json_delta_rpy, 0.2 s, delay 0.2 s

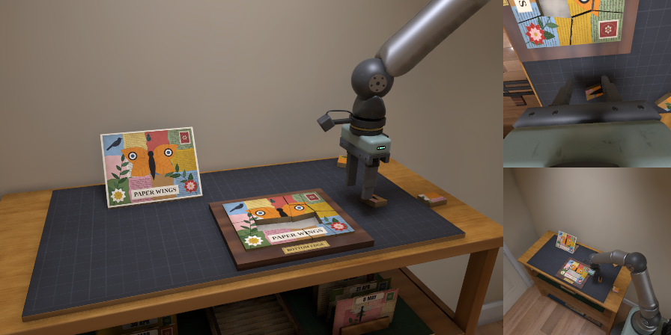R 488 -143 66, 0 0 -100, 1 -100 0, 54. Base. Camera 942 545 449, -28 -87 -40, -95 30 1

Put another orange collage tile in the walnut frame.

{"arm": {"position": {"x": -47.2, "y": 0.9, "z": -0.4}, "rotation": {"roll": 0.3, "pitch": 0.0, "yaw": 0.9}}}
